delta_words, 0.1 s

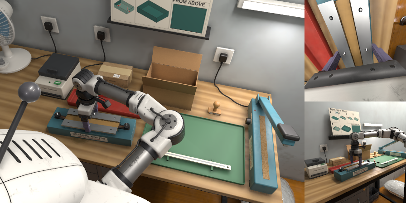R -213 869 677, 0 100 -1, -15 -1 -99, 94. Base. Camera 945, 4 74 67, 100 -5 0

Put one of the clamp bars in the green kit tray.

R up 16 ccw 1 close 7 B500500500
